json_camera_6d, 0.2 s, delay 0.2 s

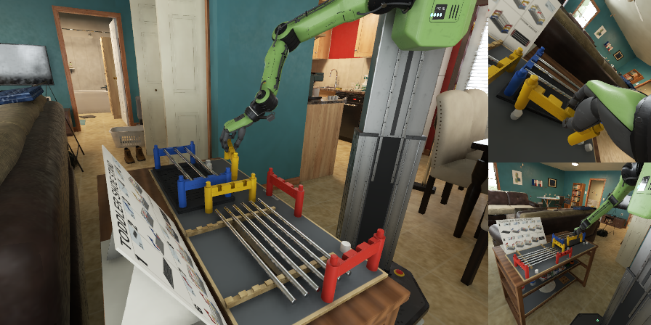R -47 -55 984, -17 86 48, -96 -3 -29, 12, tips 15 38 125, 21 66 126, 3 65 130, -10 40 66. Base. Camera 441, 3 -94 -34
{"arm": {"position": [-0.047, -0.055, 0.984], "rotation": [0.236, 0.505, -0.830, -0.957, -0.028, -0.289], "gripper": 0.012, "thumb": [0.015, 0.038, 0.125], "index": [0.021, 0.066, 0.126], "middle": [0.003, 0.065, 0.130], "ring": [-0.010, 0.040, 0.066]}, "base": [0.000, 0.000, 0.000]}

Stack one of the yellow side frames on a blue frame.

{"arm": {"position": [-0.043, -0.090, 0.964], "rotation": [-0.045, 0.552, -0.833, -0.957, -0.264, -0.123], "gripper": 0.000, "thumb": [0.017, 0.064, 0.115], "index": [0.021, 0.053, 0.123], "middle": [0.004, 0.054, 0.126], "ring": [-0.010, 0.040, 0.066]}, "base": [0.000, 0.000, 0.000]}
